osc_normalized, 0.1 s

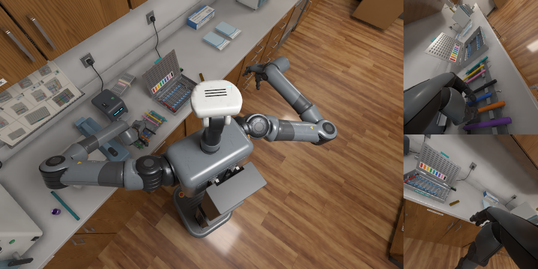R 344 -494 248, 0 0 -100, 100 0 0, 96, tips 17 -13 122, 29 106 123, 6 107 125, -18 107 121. L 469 178 50, 20 12 -97, -71 71 -6, 3, tips 16 -32 123, 25 -60 125, 6 -44 74, -13 -41 66. Base. Camera -150 187 1121, 36 -26 -90, -52 -85 4

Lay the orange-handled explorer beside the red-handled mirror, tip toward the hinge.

[0.000, 0.000, 0.000, 0.000, 0.000, 0.000, -1.00, 0.000, 0.000, 0.000, 0.000, 0.000, 0.000, 0.000, 0.000, 0.000, 0.000, 0.000, 0.000, -0.004, 0.002, -0.006, 0.011, 0.002, 0.013, 0.92, 0.000, 0.000, 0.000, 0.000, 0.000, 0.000, 0.000, 0.000, 0.000, 0.000, 0.000, 0.000, 0.000, 0.000, 0.000]
